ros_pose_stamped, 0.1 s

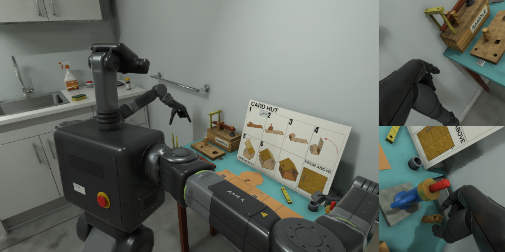R 294 -666 60, 2 -26 -97, 100 7 0, 17, tips 15 24 124, 15 70 125, 7 44 74, -10 40 66, -21 39 60. L 676 178 105, 0 0 -100, -65 76 0, 72, tips 15 12 123, 15 -106 124, 6 -43 74, -10 -40 66, -21 -39 59. Base. Camera -357 -504 623, 78 47 -41, 50 -87 -5
right_pose: {position: {x: 0.2945, y: -0.6665, z: 0.0600}, orientation: {x: 0.675, y: 0.726, z: -0.089, w: 0.095}}
right_gripper: {position: 0.0175}
right_thumb: {thumb_x: 0.0146, thumb_y: 0.0242, thumb_z: 0.1242}
right_index: {index_x: 0.0152, index_y: 0.0698, index_z: 0.1254}
right_middle: {middle_x: 0.0067, middle_y: 0.0436, middle_z: 0.0744}
right_ring: {ring_x: -0.0099, ring_y: 0.0400, ring_z: 0.0658}
right_little: {little_x: -0.0214, little_y: 0.0387, little_z: 0.0597}
left_pose: {position: {x: 0.6762, y: 0.1775, z: 0.1046}, orientation: {x: 0.348, y: -0.937, z: -0.001, w: 0.001}}
left_gripper: {position: 0.0718}
left_thumb: {thumb_x: 0.0151, thumb_y: 0.0123, thumb_z: 0.1230}
left_index: {index_x: 0.0153, index_y: -0.1056, index_z: 0.1238}
left_middle: {middle_x: 0.0062, middle_y: -0.0434, middle_z: 0.0743}
left_ring: {ring_x: -0.0098, ring_y: -0.0398, ring_z: 0.0661}
left_little: {little_x: -0.0212, little_y: -0.0392, little_z: 0.0595}
base: {forward: 0.0000, left: 0.0000, turn_left: 0.000}

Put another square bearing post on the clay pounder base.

right_pose: {position: {x: 0.2939, y: -0.6664, z: 0.0573}, orientation: {x: 0.675, y: 0.726, z: -0.089, w: 0.094}}
right_gripper: {position: 0.0176}
right_thumb: {thumb_x: 0.0147, thumb_y: 0.0241, thumb_z: 0.1242}
right_index: {index_x: 0.0151, index_y: 0.0696, index_z: 0.1254}
right_middle: {middle_x: 0.0066, middle_y: 0.0437, middle_z: 0.0745}
right_ring: {ring_x: -0.0099, ring_y: 0.0399, ring_z: 0.0658}
right_little: {little_x: -0.0211, little_y: 0.0388, little_z: 0.0597}
left_pose: {position: {x: 0.6761, y: 0.1778, z: 0.1046}, orientation: {x: 0.348, y: -0.937, z: -0.001, w: 0.001}}
left_thumb: {thumb_x: 0.0150, thumb_y: 0.0120, thumb_z: 0.1231}
left_index: {index_x: 0.0154, index_y: -0.1057, index_z: 0.1241}
left_middle: {middle_x: 0.0060, middle_y: -0.0433, middle_z: 0.0742}
left_ring: {ring_x: -0.0098, ring_y: -0.0399, ring_z: 0.0664}
left_little: {little_x: -0.0206, little_y: -0.0393, little_z: 0.0595}
base: {forward: -0.0001, left: -0.0001, turn_left: 0.000}
